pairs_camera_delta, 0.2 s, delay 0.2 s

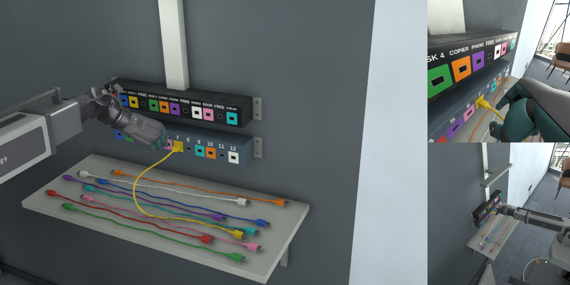R -159 2 1412, 18 53 83, 96 10 -27, 5, tips 12 31 121, 15 70 123, 7 33 76, -8 29 70, -18 30 62. Base. Camera 820, -5 -89 -46

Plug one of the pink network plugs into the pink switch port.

position x=-40 y=+20 z=+8 rotation rx=-0.1 ry=-16.6 rz=-7.1 grip=+3 thumb thumb_x=+2 thumb_y=-3 thumb_z=+0 index index_x=+0 index_y=-3 index_z=+0 middle middle_x=-1 middle_y=+3 middle_z=+9 ring ring_x=+0 ring_y=+1 ring_z=+7 little little_x=+0 little_y=+2 little_z=+8 | base forward=+0 left=+0 turn_left=+0.0
